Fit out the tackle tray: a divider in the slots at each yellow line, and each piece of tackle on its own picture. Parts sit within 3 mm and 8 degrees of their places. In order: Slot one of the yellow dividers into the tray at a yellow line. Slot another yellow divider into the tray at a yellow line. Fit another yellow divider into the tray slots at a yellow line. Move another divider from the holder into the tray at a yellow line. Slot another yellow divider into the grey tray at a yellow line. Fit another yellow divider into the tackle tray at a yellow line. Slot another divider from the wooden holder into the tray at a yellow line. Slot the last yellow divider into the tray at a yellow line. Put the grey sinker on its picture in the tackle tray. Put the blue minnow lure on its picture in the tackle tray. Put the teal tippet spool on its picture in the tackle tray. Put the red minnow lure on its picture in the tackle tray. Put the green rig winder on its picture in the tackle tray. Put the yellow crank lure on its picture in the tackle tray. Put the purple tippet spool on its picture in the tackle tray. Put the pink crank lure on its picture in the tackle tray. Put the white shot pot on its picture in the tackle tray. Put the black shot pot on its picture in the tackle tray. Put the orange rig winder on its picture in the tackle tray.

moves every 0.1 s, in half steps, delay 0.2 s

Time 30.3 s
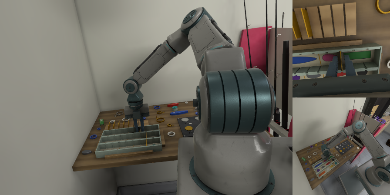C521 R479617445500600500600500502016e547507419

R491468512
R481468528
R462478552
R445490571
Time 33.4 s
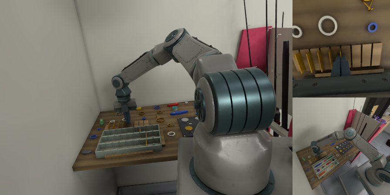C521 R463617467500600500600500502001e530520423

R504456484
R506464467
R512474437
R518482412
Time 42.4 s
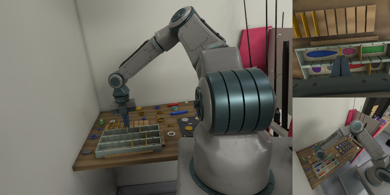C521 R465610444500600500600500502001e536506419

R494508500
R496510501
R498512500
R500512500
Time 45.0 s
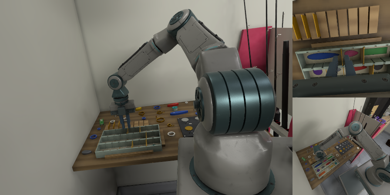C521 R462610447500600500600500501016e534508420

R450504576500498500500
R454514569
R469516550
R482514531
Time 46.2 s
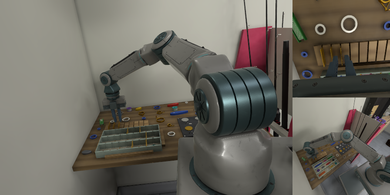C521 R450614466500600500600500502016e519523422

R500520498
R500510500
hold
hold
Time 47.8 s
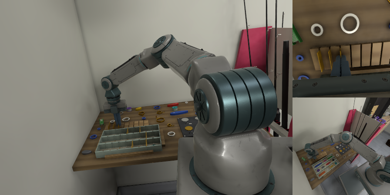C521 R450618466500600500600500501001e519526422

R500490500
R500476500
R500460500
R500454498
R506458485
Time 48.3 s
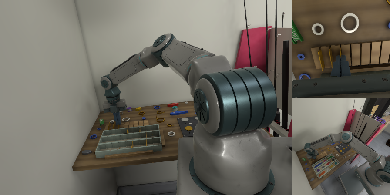C521 R450615466500600500600500502001e519523422

R512466468
R525476440
R535486416
R541496401
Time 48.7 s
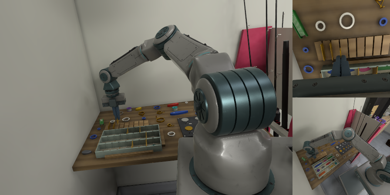C521 R451607463500600500600500502001e522517421

R540506397
R538514404
R533518418
R523518440
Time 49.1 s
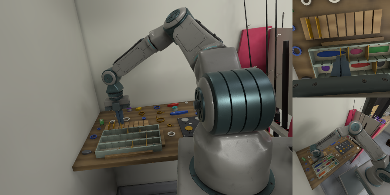C521 R460607441500600500600500501001e534503418

R514514462
R506508483
hold
hold
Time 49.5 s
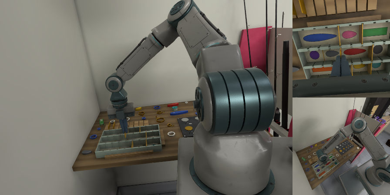C521 R465610430500600500600500501001e535500417

hold
R500502500
R498504500
R496508501
R496510499
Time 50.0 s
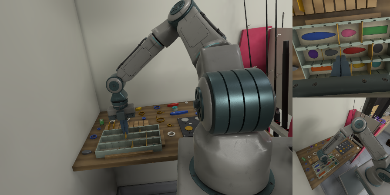C521 R465610430500600500600500501001e535500417

R498512500
R500512500
R500512500
R500512500
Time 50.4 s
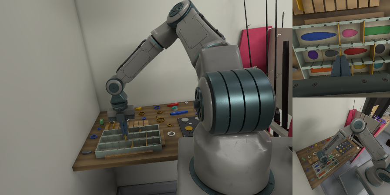C521 R464612430500600500600500501001e534502418

R500512500
R500512500
R500512500
R500510500
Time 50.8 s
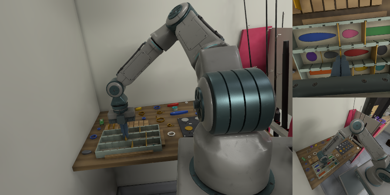C521 R464615430500600500600500501001e534504418

R500510500
R500512498
R500510498500498500515
R502504500
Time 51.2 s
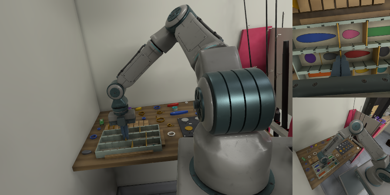C521 R464617430500600500600500501001e533505419

hold
R500500500
hold
hold
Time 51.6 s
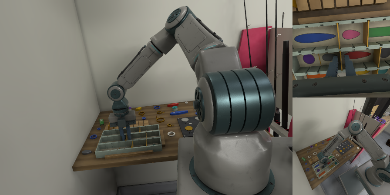C521 R464618430500600500600500502016e533505419

hold
R500492500
R500484500
R500474500
R499468504
R492466515
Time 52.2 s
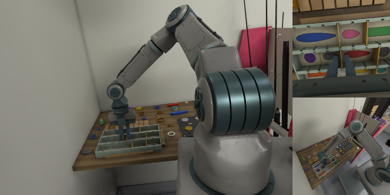C521 R464615430500600500600500502016e534504418

R482466533
R465474559
R450482584
R444496599
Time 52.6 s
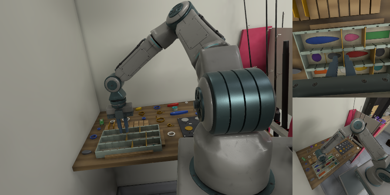C521 R460608437500600500600500502016e533503418

R441506603
R446516594
R453520581
R467518558
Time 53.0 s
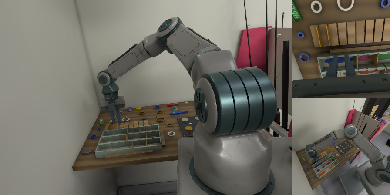C521 R448609457500600499600500502016e521516421

R479514536
R490508516
hold
hold
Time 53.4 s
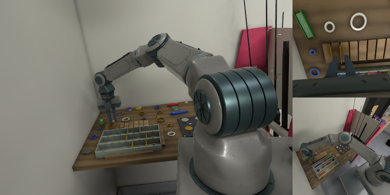C521 R443612466500600499600500502016e513525421

hold
R502500500
hold
R501500502
hold
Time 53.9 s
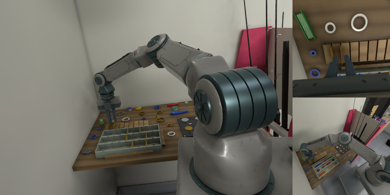C521 R443612466500600500600500502016e513524421

hold
hold
R500508498
R500518498
R500526498
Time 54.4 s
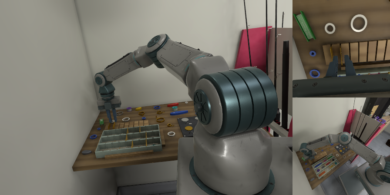C521 R443612466500600500600500502016e513525421

R500526500
R500520500
R500510500
hold
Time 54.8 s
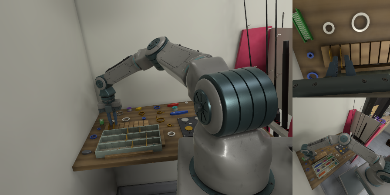C521 R444617466500600500600500502016e513528421

R500500500
R500500500500500500484
hold
hold
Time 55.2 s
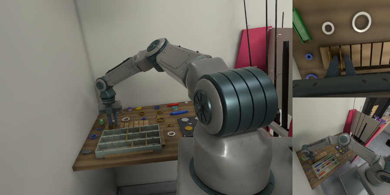C521 R443618466500600500600500502016e513528421

hold
R498500500
hold
hold
hold
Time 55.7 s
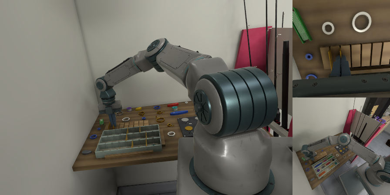C521 R443618466500600500600500502001e513528421

R500488500
R500474500
R500460500
R501454496
R504456484
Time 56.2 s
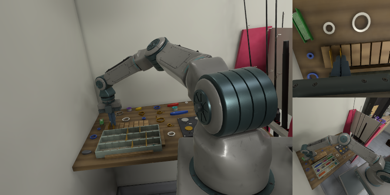C521 R443615466500600500600500502001e513525421

R511462466
R518472436
R524482411
R529492394
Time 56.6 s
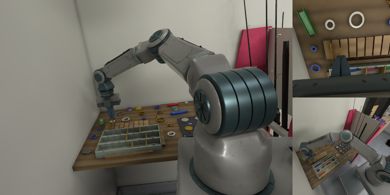C521 R444607463500600500600500502001e516519421

R530500388
R532508386500500500500
R532516388
R529520400
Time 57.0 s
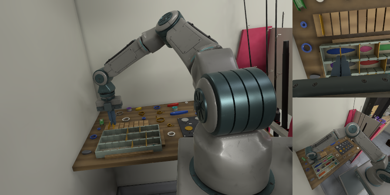C521 R451605439500600500600500502001e527503417

R524520413
R517516438
R512512462
R504506483
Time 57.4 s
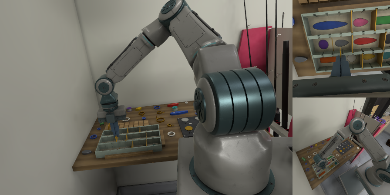C521 R456609421500600501600500502001e528498415

hold
hold
R500500500
R500502500
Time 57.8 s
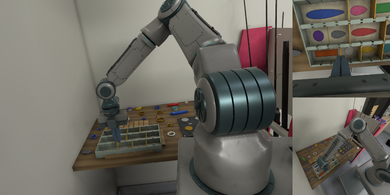C521 R458610416500600500600500502001e527497415

R498504500
R494506499
R494510499
R498512500
R500512500
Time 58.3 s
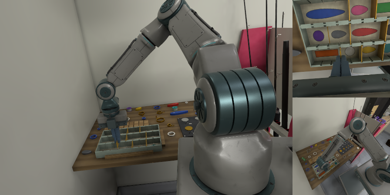C521 R457611415500600500600500502001e526498415

R500512500
R500512500
R500510500
R500510500
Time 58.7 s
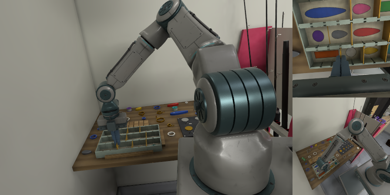C521 R457613415500600500600500502001e526499416

R500512500
R500512500
R500512500
R500512500
